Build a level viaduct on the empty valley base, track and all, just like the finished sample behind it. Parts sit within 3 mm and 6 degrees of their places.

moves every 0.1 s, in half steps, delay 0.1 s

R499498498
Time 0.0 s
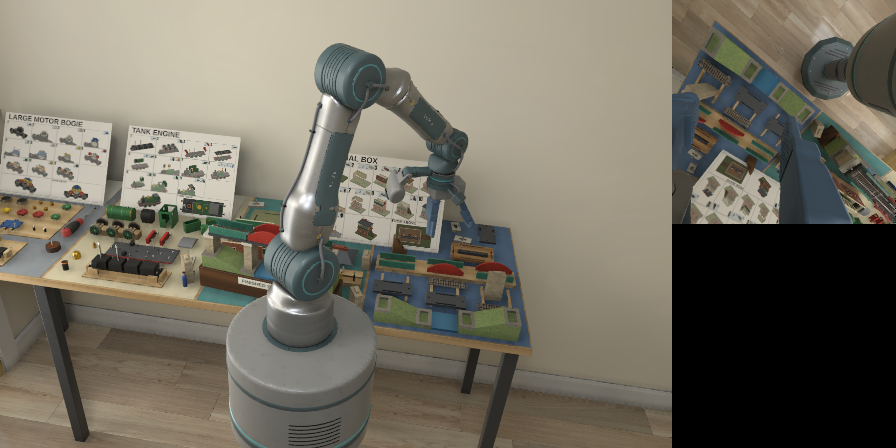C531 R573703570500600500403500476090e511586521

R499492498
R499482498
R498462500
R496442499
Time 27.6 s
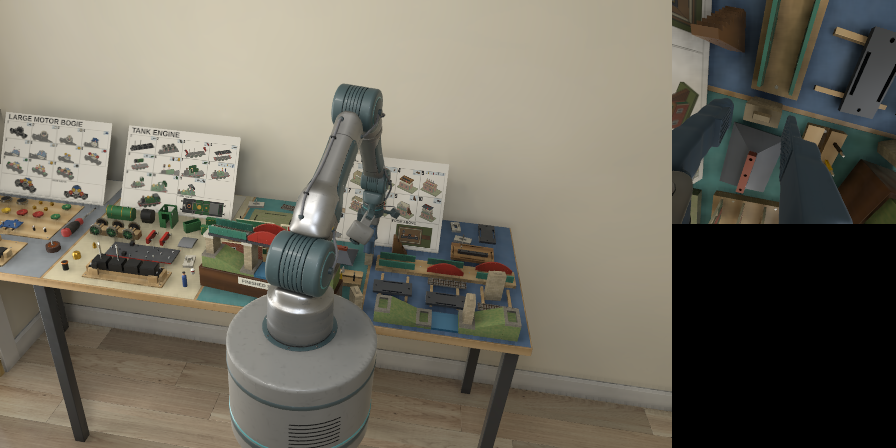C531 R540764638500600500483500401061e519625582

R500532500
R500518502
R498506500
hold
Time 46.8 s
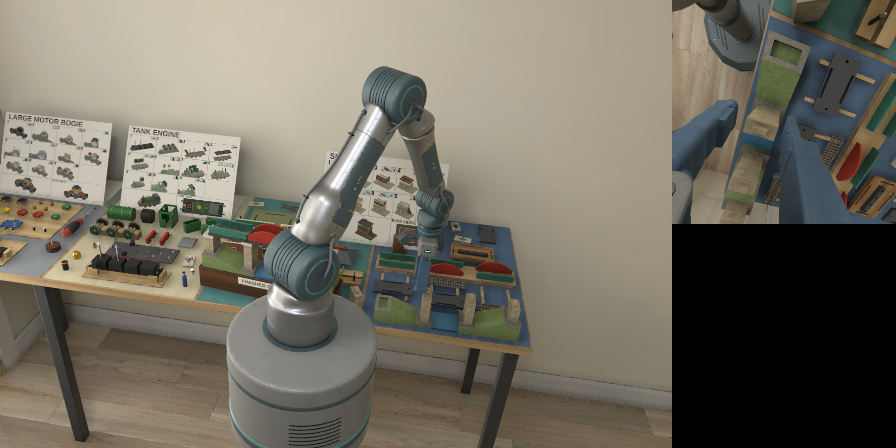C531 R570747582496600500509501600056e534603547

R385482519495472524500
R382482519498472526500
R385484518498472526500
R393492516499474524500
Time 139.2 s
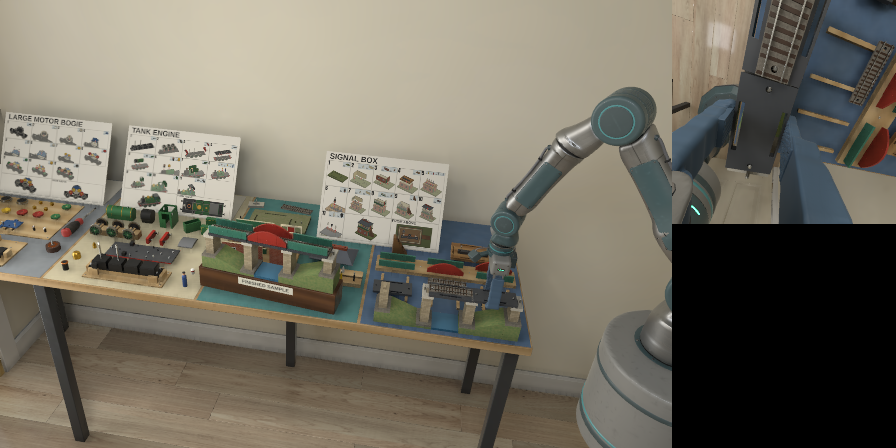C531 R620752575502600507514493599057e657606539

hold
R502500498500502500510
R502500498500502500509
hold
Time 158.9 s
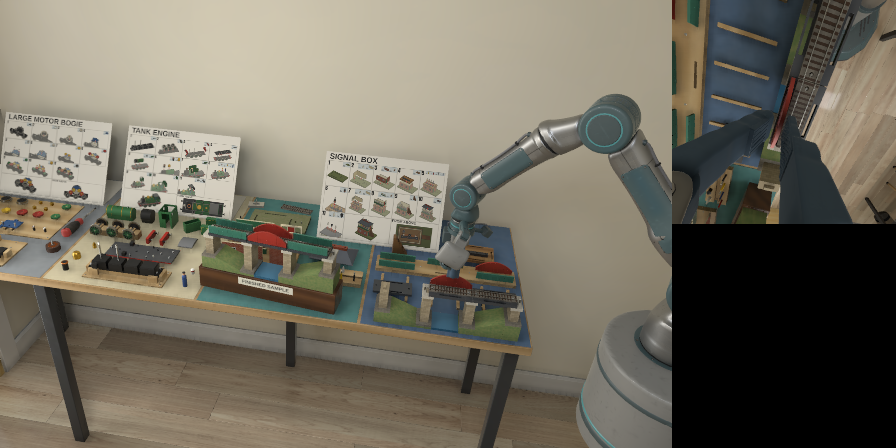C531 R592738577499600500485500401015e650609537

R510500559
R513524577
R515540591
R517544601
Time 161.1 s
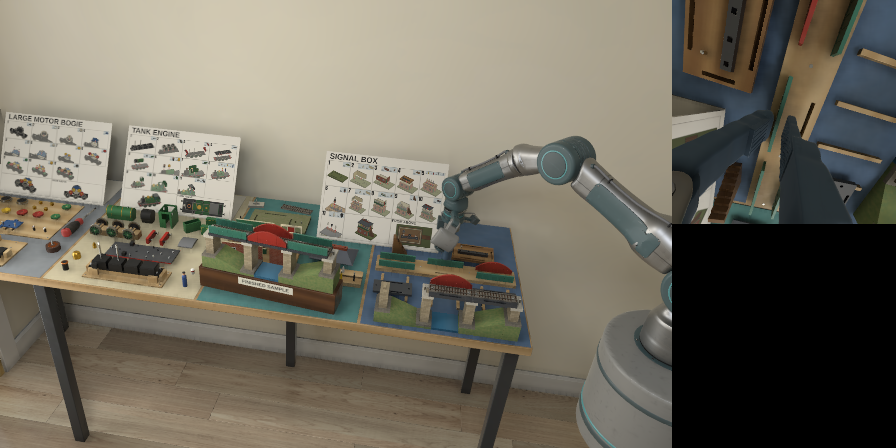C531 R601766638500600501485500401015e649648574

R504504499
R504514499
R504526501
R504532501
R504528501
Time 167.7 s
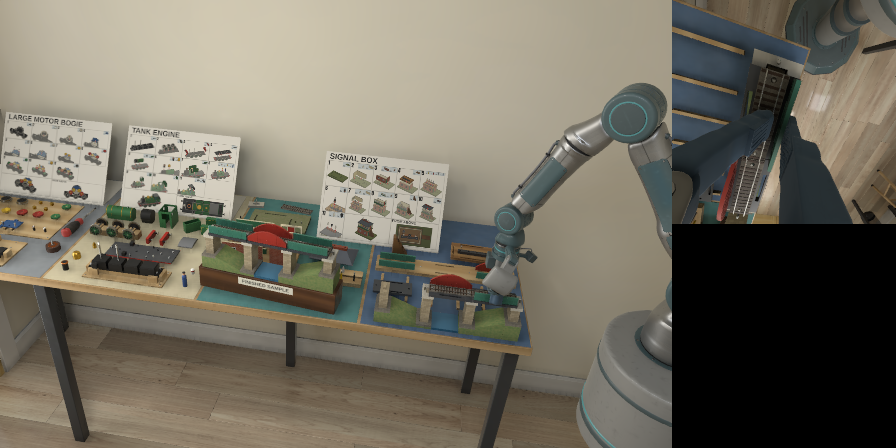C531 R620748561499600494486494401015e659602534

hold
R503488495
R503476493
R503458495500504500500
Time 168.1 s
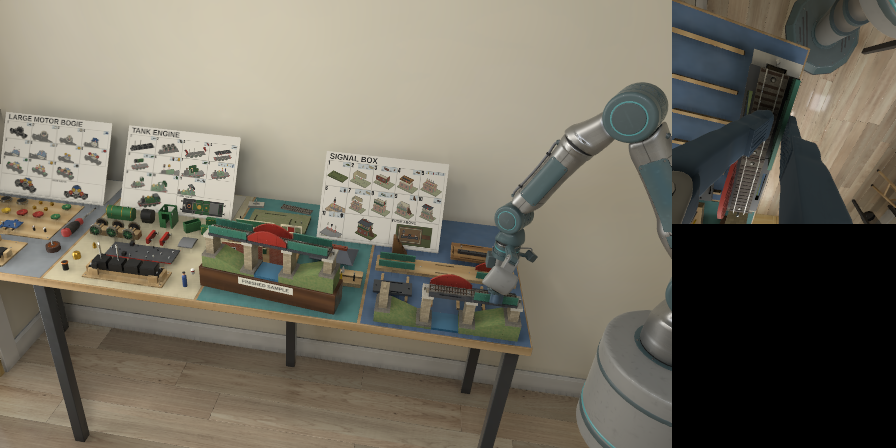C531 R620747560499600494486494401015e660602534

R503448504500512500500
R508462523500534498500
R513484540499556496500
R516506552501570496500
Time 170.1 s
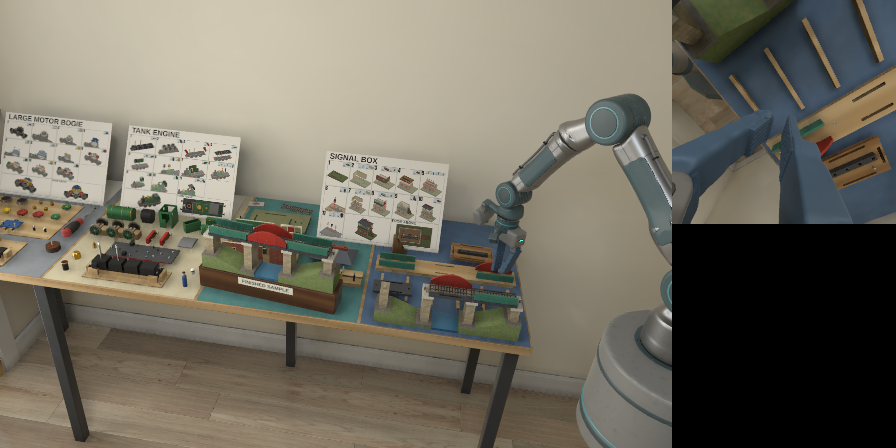C531 R635756611500600497454502589015e666616561

R518520554503576499500
R516524548504570499500
R514528538504556500500
R508524520502532500500
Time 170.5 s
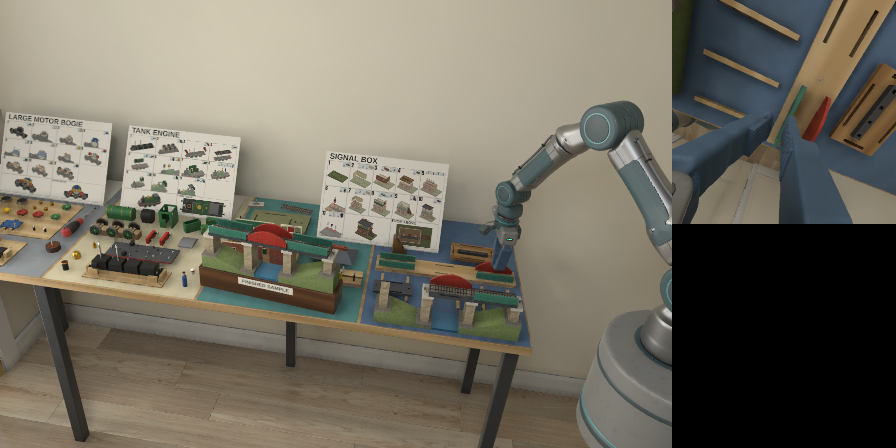C531 R638761622500600499506501600015e667622568

R505516506
R500510498
R500506498
hold
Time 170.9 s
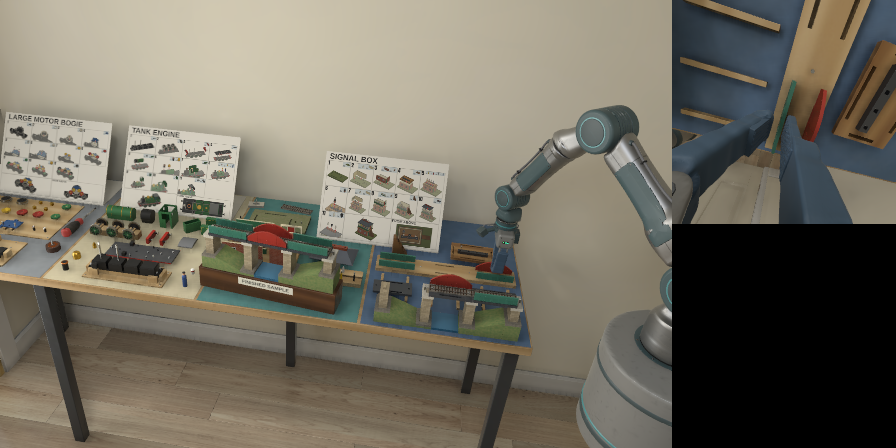C531 R638765624500600499515501599015e666626571

R502500500
hold
hold
hold
R504506499
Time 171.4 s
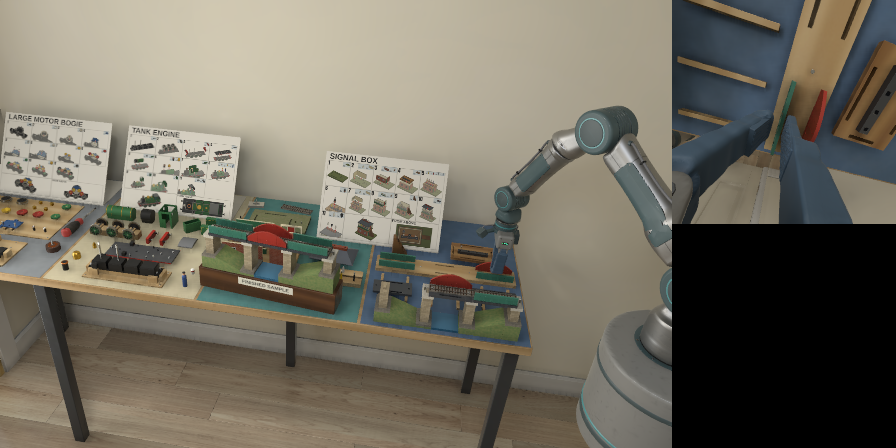C531 R638766624500600499515501599015e666626571

R504514501
R504526499
R502534498
R501532496
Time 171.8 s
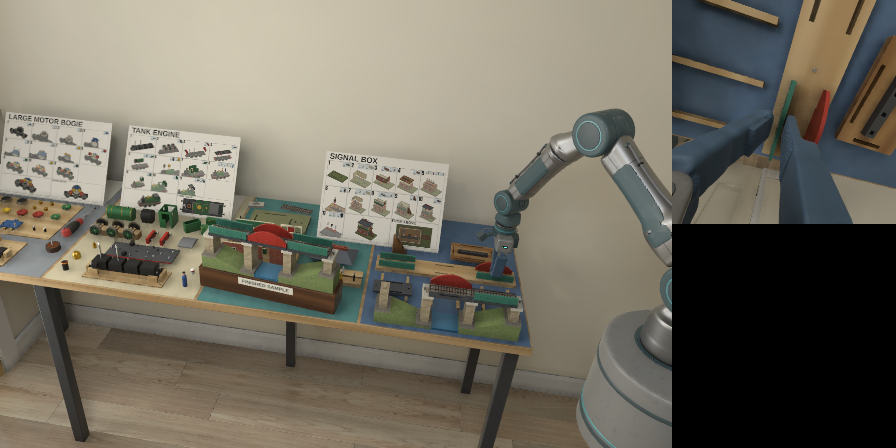C531 R639770624500600499515501599015e666629573

R501520496
R501506496
R504500497
hold
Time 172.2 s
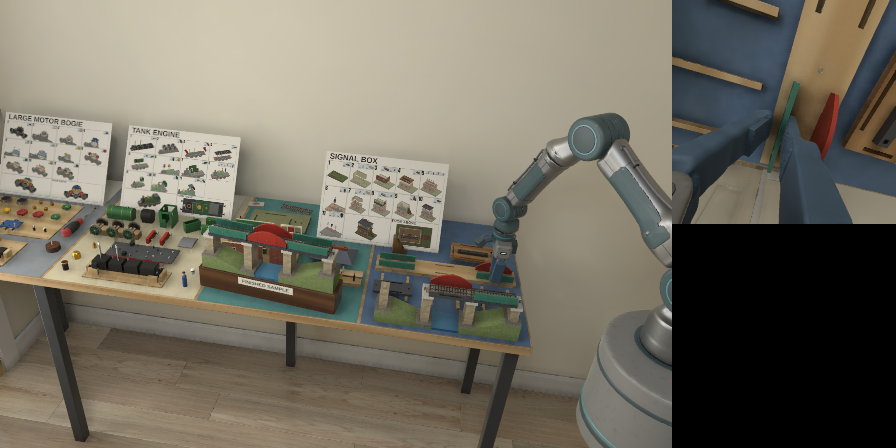C531 R639774624500600499515501599015e665632575

R502498498500500500485
hold
hold
hold
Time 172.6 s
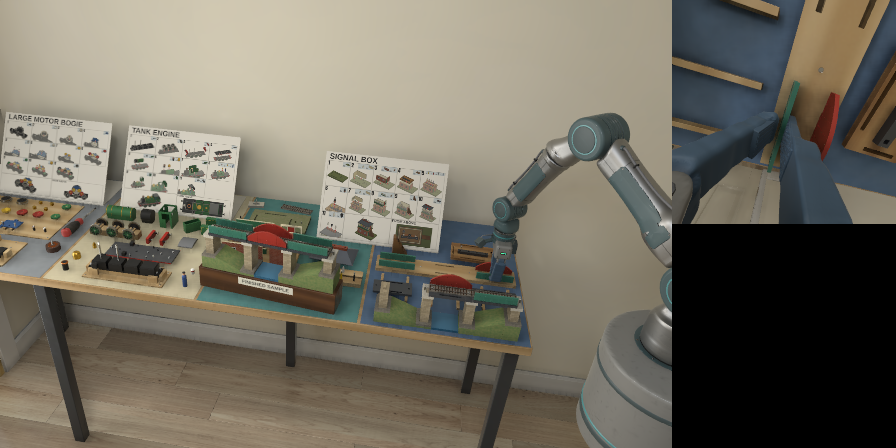C531 R639774624500600499515501599005e665632575

hold
hold
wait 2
R502488498
R502476498
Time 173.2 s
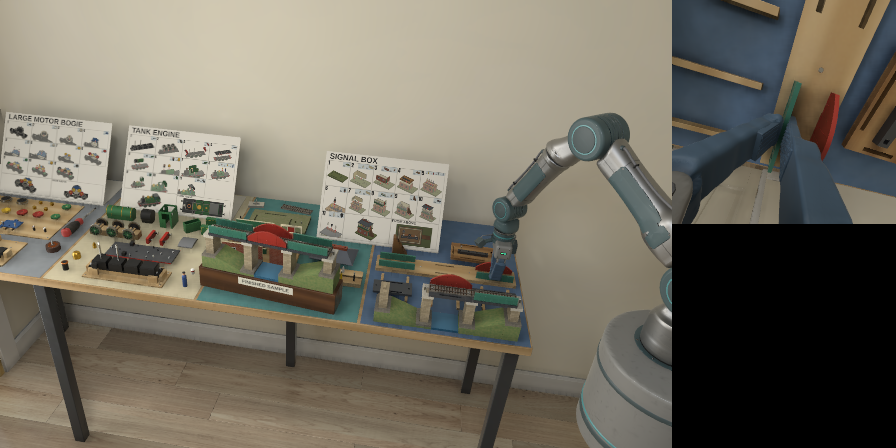C531 R639774624500600499515501599004e664632575

R498462488
R494454477
R486450452
R479450430502500500500
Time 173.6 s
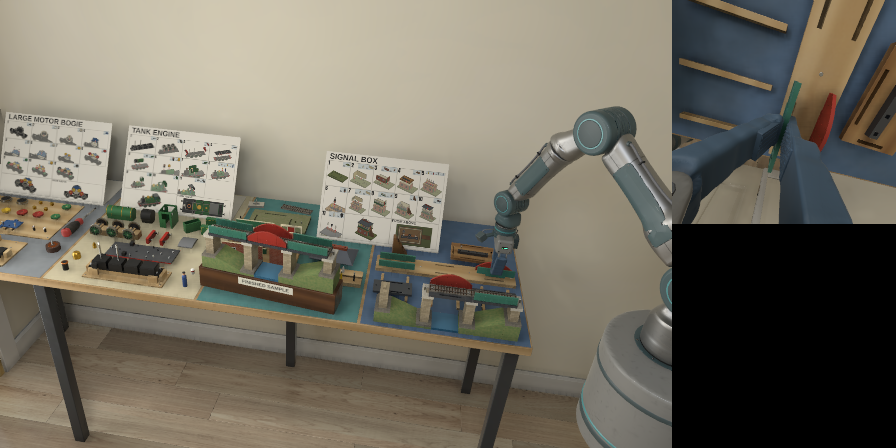C531 R637767620500600500515500599004e665627571

R474448413
R471446408
R472446405
R472446405500498500500
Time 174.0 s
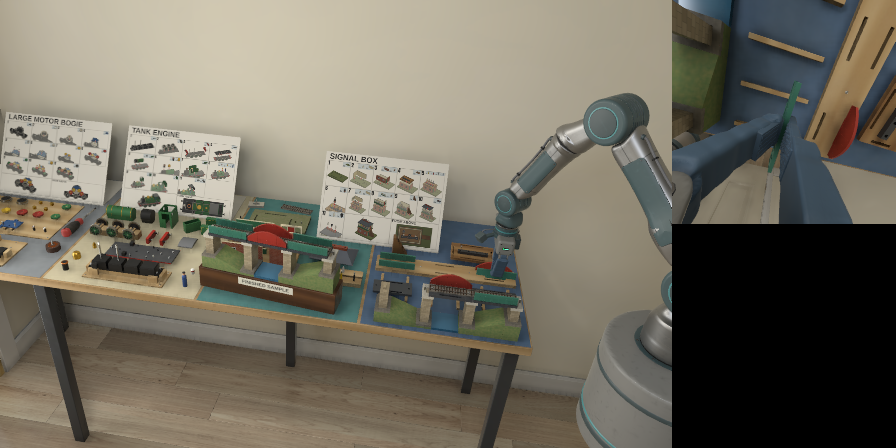C531 R631756602500600501515499599004e663615558

R472446405
R471446408
R474452417
R478460431500500498500
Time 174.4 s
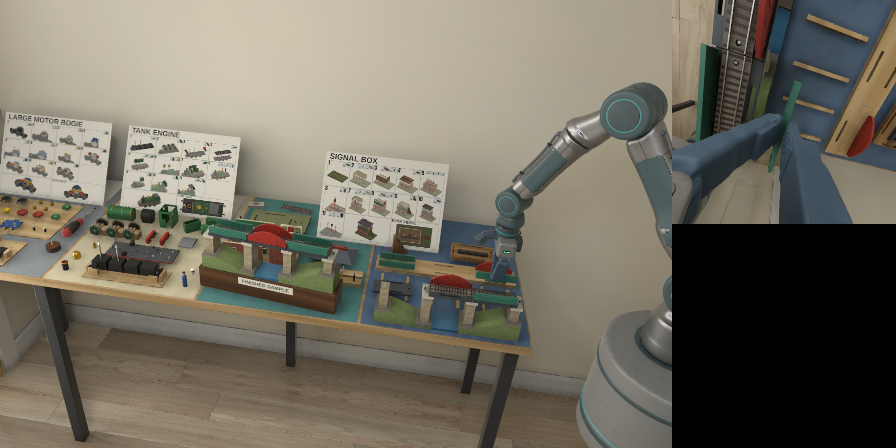C531 R625745583500600502514498599004e663604543

R486476450
R492494467
R497506484
R499508494
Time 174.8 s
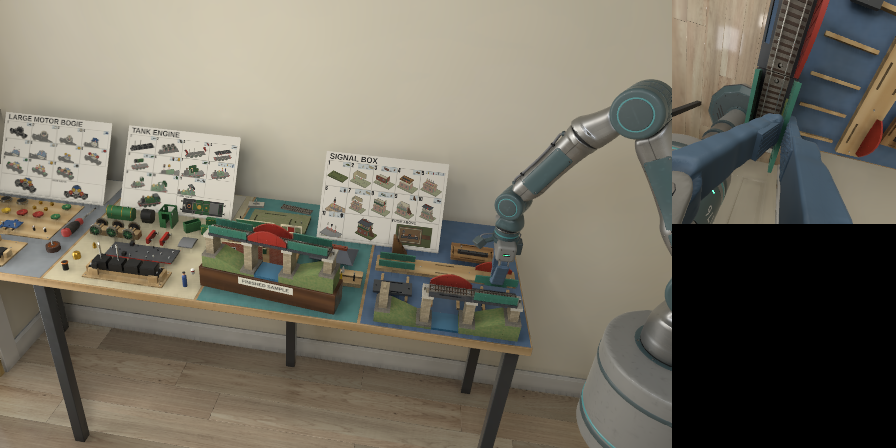C531 R622742573502600502514497599004e663600535

R500508498
R502506498500500502500
hold
R504500499
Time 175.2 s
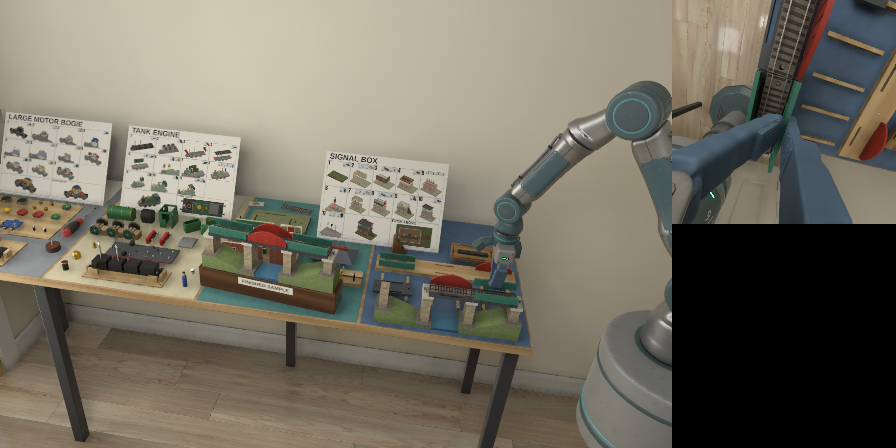C531 R621744573501600502514498599003e662601536

hold
hold
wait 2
R504500499
R504504501
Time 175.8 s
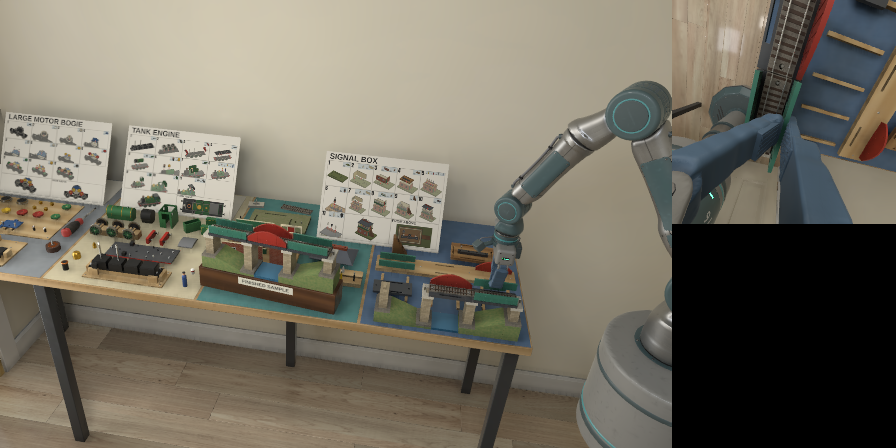C531 R621744573501600502514498599003e662601536

R504506501
R504506501
R504506501502500500500
R504506501
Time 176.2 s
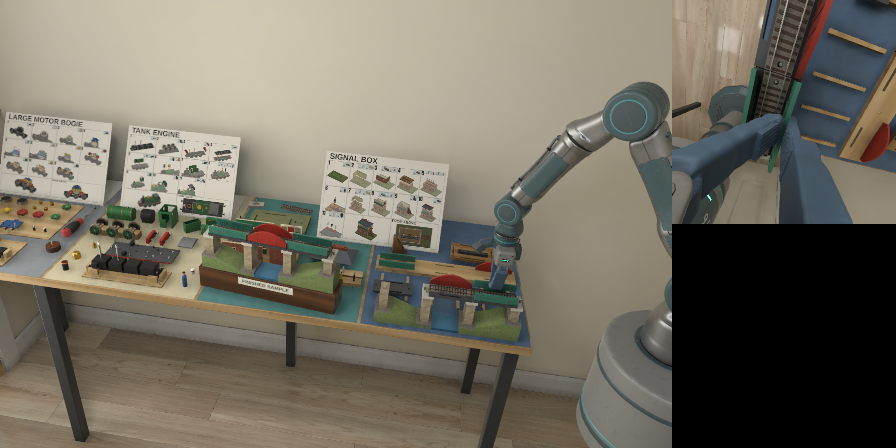C531 R622746574501600502514498599003e661602537

R502506500
R502506498
R502506498
hold
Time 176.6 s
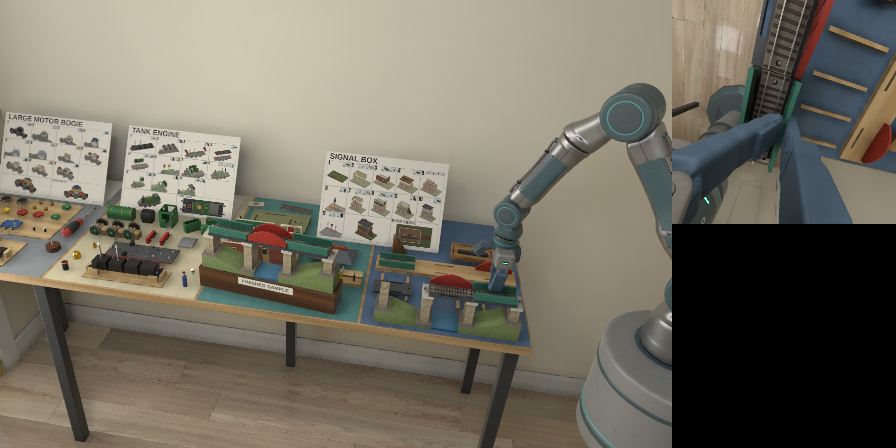C531 R622748574501600503514497599003e660603538

R504500499
hold
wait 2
R502500498500500500510
R502500498500500500509
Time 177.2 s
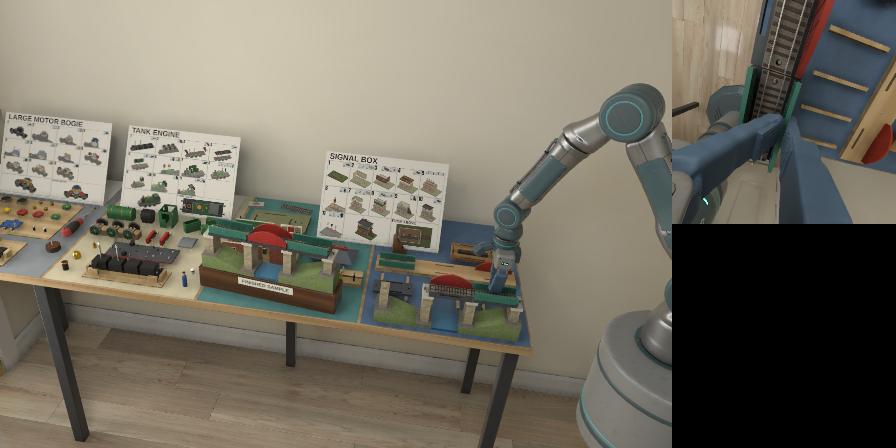C531 R622748574501600503514497599003e660603538

hold
hold
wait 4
R502490502
R503480504
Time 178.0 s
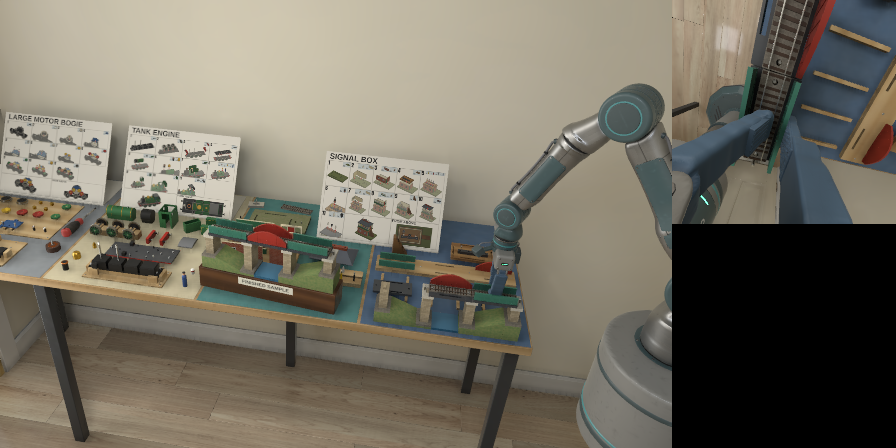C531 R622748574501600503514497599015e660604538

R503466506
R505460507
R510472523
R515492542
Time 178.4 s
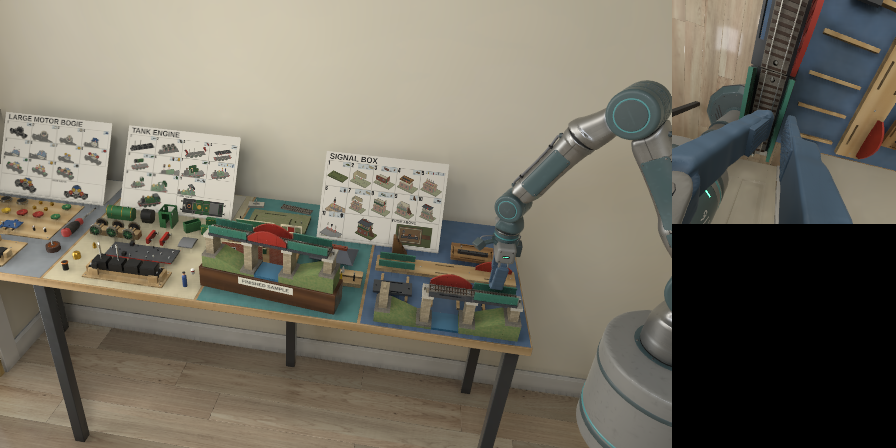C531 R622743575501600503514497599015e663601536

R519508568498500500500
R526516585
R532518594498502500500
R532518598
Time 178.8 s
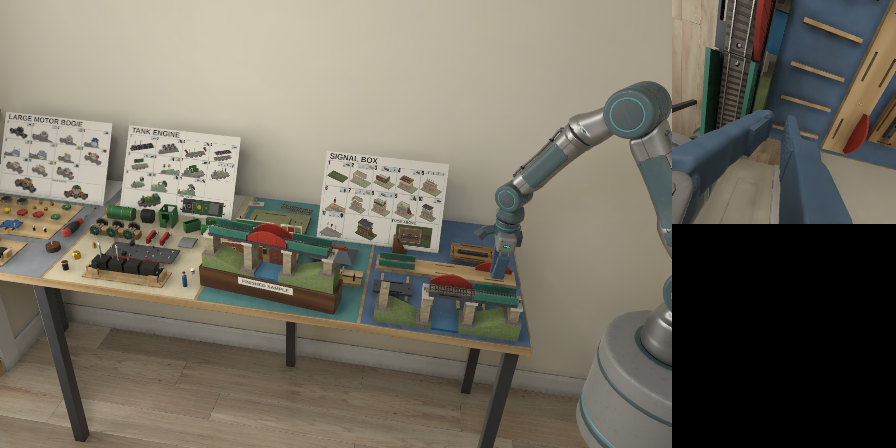C531 R626744588501600501514498599015e665604544

R533518602
R533518602
R533518602500500500500
R531520602
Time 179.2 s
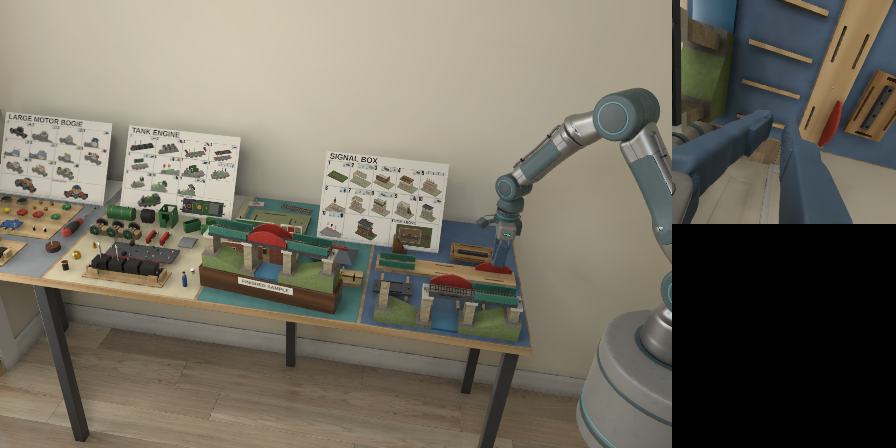C531 R633748610501600500515500599015e667612557

R530522597
R528524585500500500500
R521534559
R513544534
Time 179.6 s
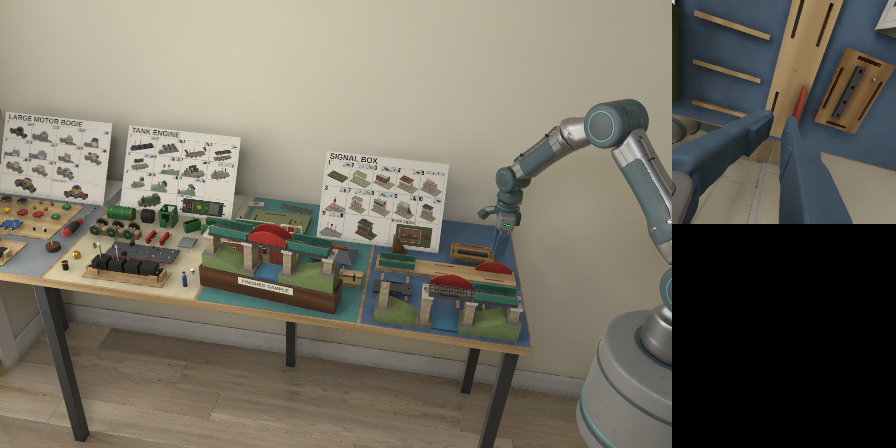C531 R639753631501600499515501599015e669622570

R504536512
R500518502
R502508498
R503506495
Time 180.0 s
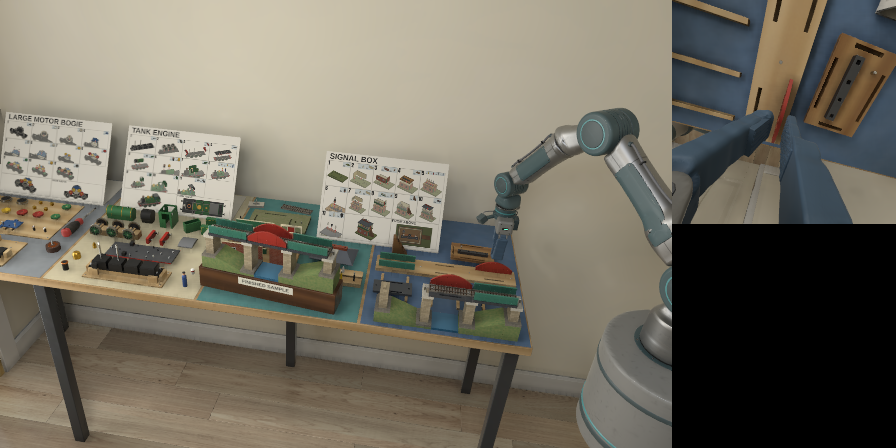C531 R640761635501600499515501599015e669629575

R502504498
hold
hold
R502498498
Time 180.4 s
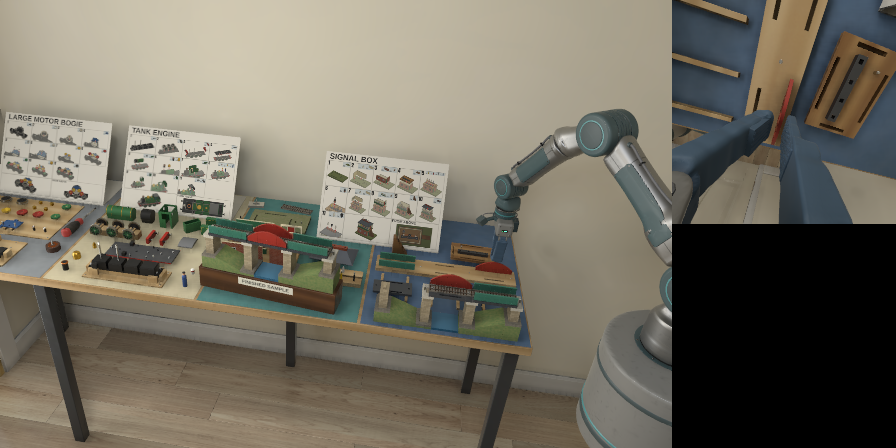C531 R640762635501600499515501599015e669629575

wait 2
R502506498
R504518497
R504532497
R502540498
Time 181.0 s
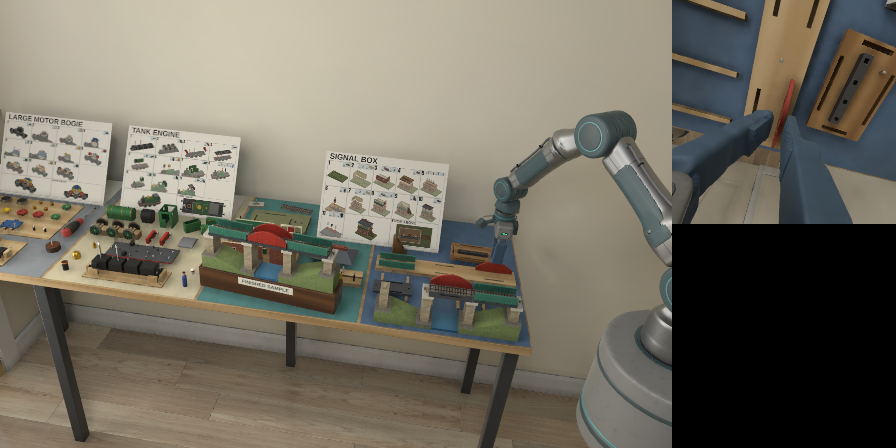C531 R640765635501600499515501599015e668631576

R501536496
R501522496
R501508496
hold
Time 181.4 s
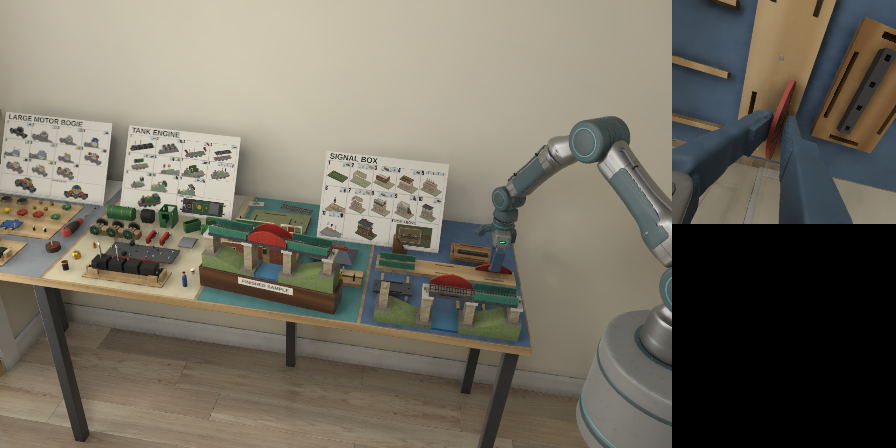C531 R640772635501600499515501599015e667635578

hold
R502498500500500502485
hold
hold
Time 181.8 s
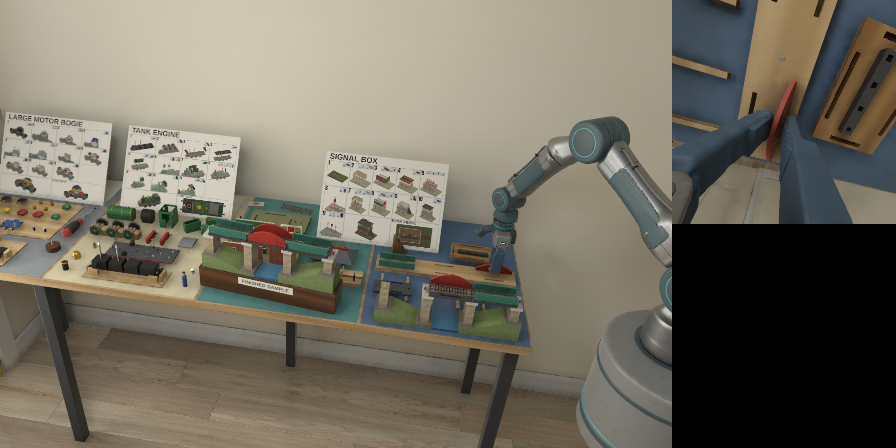C531 R640772635500600499515501599015e667635578

R502496498
hold
hold
hold
hold
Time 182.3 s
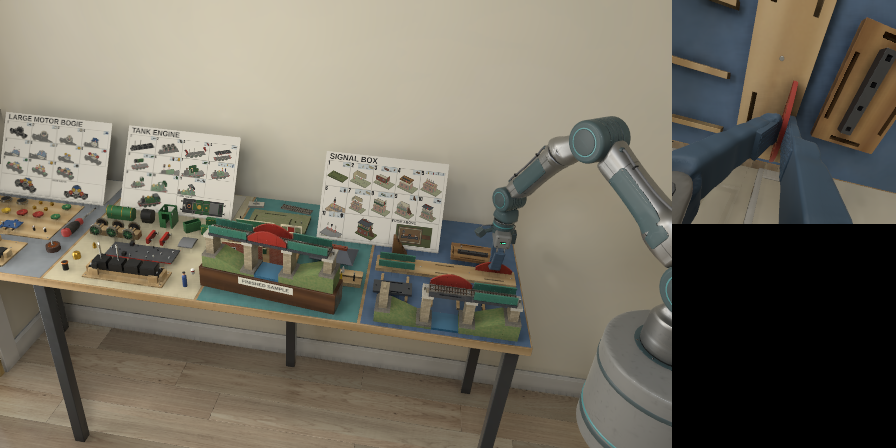C531 R640772635500600499515501599004e667635578

hold
hold
R502488498
R500476498
R493462491
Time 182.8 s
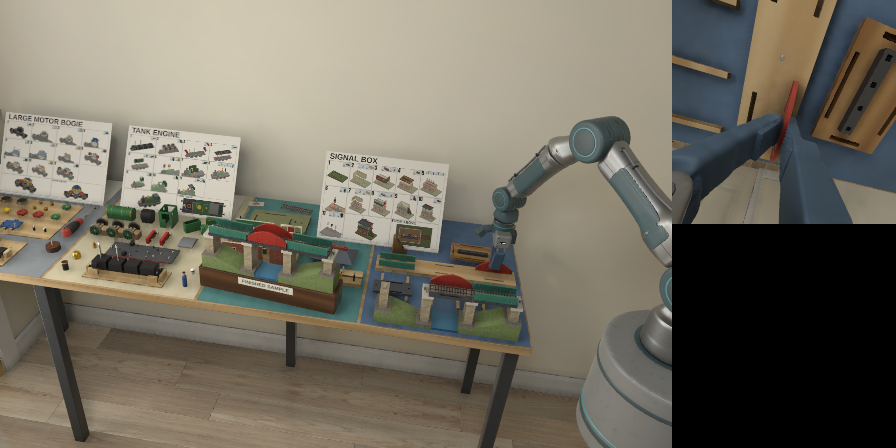C531 R640772635500600499515501599004e667635578

R481454483
R459450470
R436452458
R422452446
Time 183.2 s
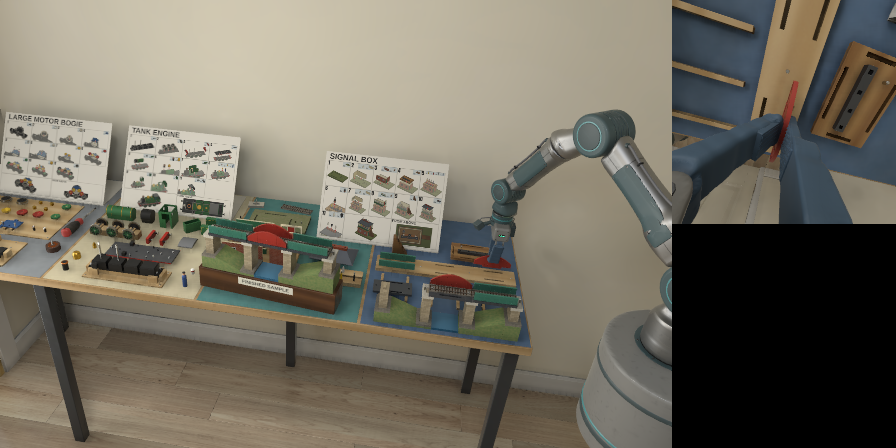C531 R636763631500600500515501599004e666629573

R419450440
R421448438
R424446433
R430446428500502500500
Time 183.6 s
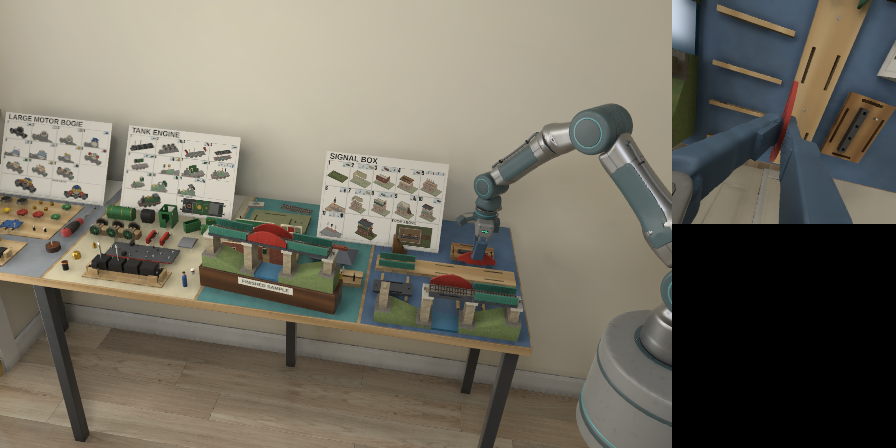C531 R619753619500600500515500599004e659622563

R435448421
R443448414
R450448411
R459450406
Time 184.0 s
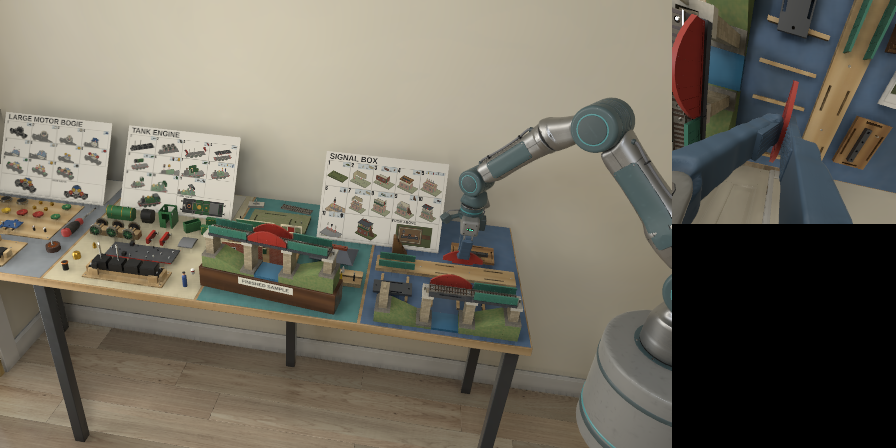C531 R604742603501600501516499599004e654615551

R465452403
R468454400
R471460402
R475484413
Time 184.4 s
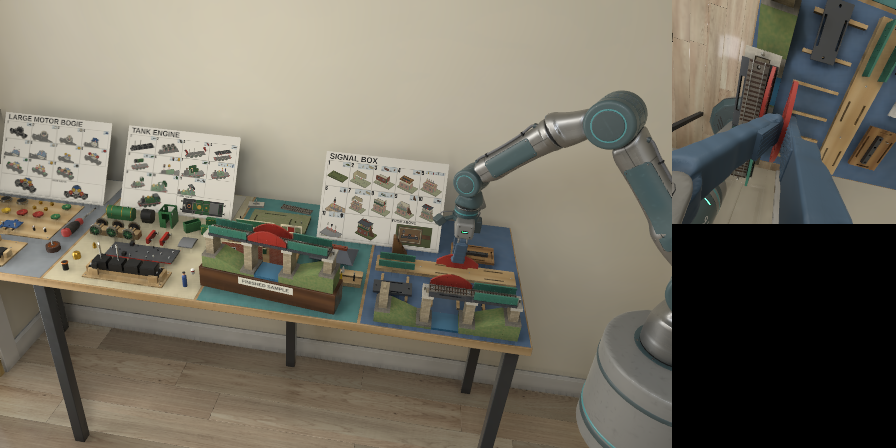C531 R595732583500600501516499599004e654607538

R481512428
R488540453
R496554474
R500544488
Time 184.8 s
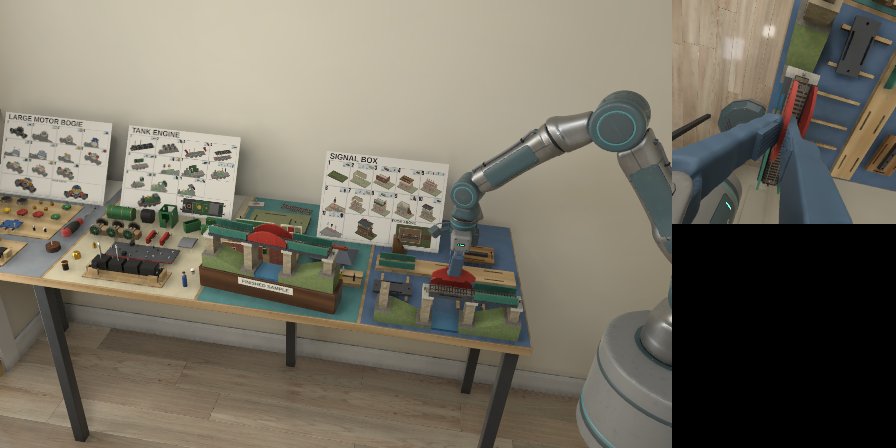C531 R590734568501600500516500599004e651606531

R503522495
R504508497
R504504497
R502502500
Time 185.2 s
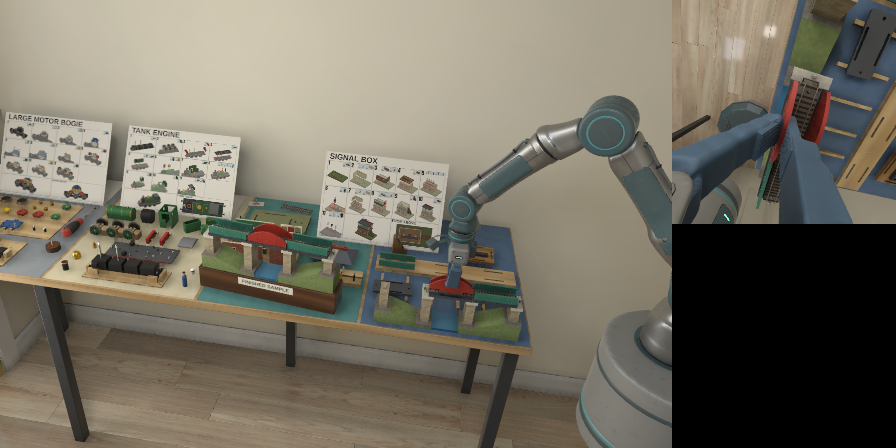C531 R590741567500600500516500599004e648609532

R500500500
hold
hold
hold
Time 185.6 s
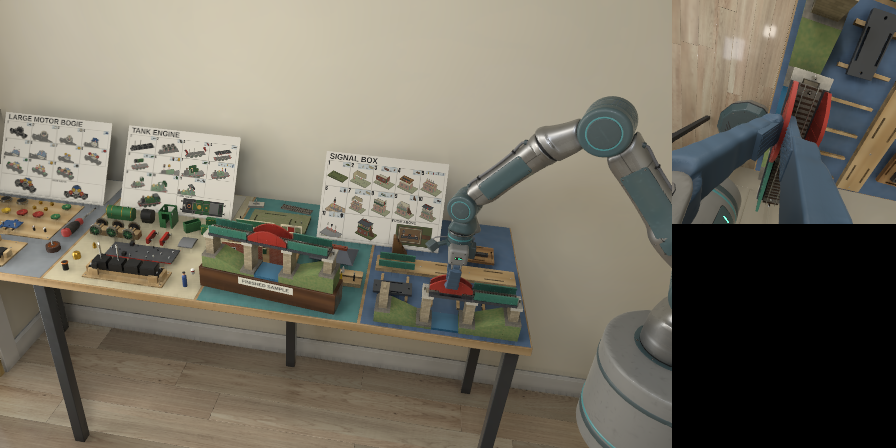C531 R590742567500600500516500599004e647609533

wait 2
R504500499
R506502499502500502500
R506504499
R504506499
R504508499
